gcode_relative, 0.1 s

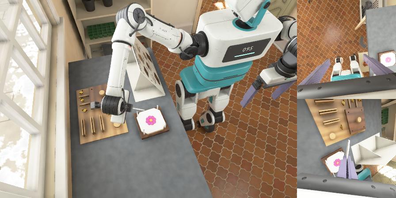R 183 -557 1033, -46 20 -86, -77 39 51, 3. L 369 -56 1165, 0 0 -100, 0 -100 0, 128. Base. Camera 650 -576 1769, -55 14 -83, 26 97 -1

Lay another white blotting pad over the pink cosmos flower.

T1 G91 G1 X4.8 Y23.4 Z-3.5 A1.0 B2.8 C6.4 S0.4
